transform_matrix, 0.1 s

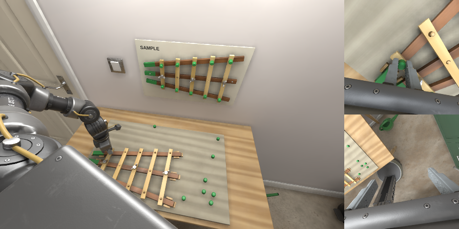R 453 -358 539, 0 0 -100, 0 -100 0, 110. L 295 554 52, 0 0 -100, -49 -87 0, 16. Base. Head 33 47. Camera 118 44 781, 58 37 -73, 54 -84 0
right matrix: 1.000 -0.001 0.000 0.453 -0.001 -1.000 0.000 -0.358 0.000 0.000 -1.000 0.539; gripper: 0.110
left matrix: 0.869 -0.495 -0.001 0.295 -0.495 -0.869 0.003 0.554 -0.002 -0.002 -1.000 0.052; gripper: 0.016
base: 0.000 0.000 0.000
head: 0.571 0.813

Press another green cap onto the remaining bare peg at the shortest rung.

left matrix: 0.869 -0.495 0.004 0.295 -0.495 -0.869 -0.005 0.554 0.006 0.002 -1.000 0.049; gripper: 0.031
